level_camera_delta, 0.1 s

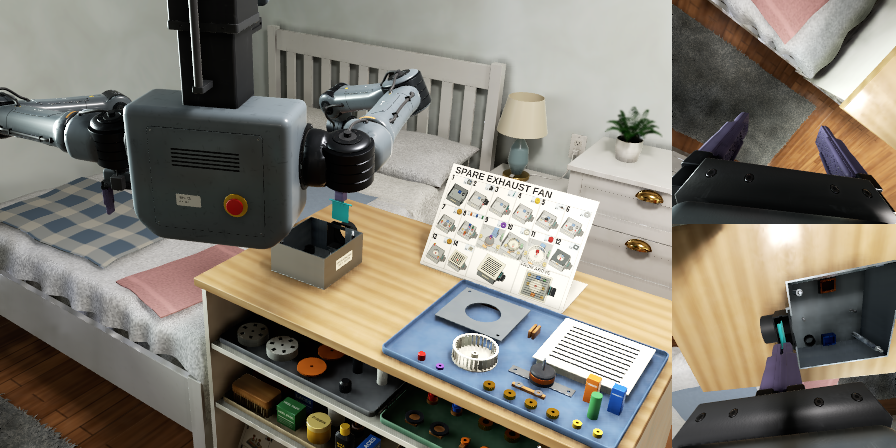R 28 825 1879, 0 100 0, -55 0 -83, 2. L -541 823 1752, 0 100 1, 98 0 -21, 94. Base. Camera 1004, 1 44 90, 100 -2 0

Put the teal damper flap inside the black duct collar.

R500501500500500500498 L500500500 B500500500
